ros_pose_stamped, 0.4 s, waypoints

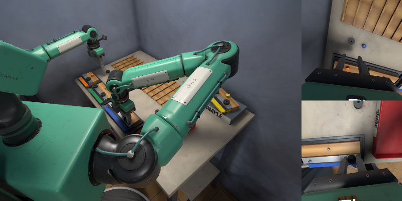R 368 -91 55, 0 0 -100, -56 -83 0, 26. L 754 204 82, 0 0 -100, -54 -84 0, 38. Base. Camera -114 -359 652, 70 21 -68, 21 -97 -9
right_pose: {position: {x: 0.3678, y: -0.0907, z: 0.0551}, orientation: {x: -0.957, y: 0.291, z: 0.002, w: 0.000}}
right_gripper: {position: 0.0262}
left_pose: {position: {x: 0.7537, y: 0.2043, z: 0.0818}, orientation: {x: 0.960, y: -0.279, z: -0.002, w: 0.002}}
left_gripper: {position: 0.0377}
base: {forward: 0.0000, left: 0.0000, turn_left: 0.000}

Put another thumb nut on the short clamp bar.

right_pose: {position: {x: 0.3672, y: -0.0908, z: 0.0544}, orientation: {x: -0.957, y: 0.290, z: 0.001, w: 0.001}}
right_gripper: {position: 0.0174}
left_pose: {position: {x: 0.7890, y: 0.1900, z: 0.0764}, orientation: {x: 0.997, y: 0.079, z: 0.002, w: 0.000}}
base: {forward: 0.0001, left: -0.0001, turn_left: 0.000}
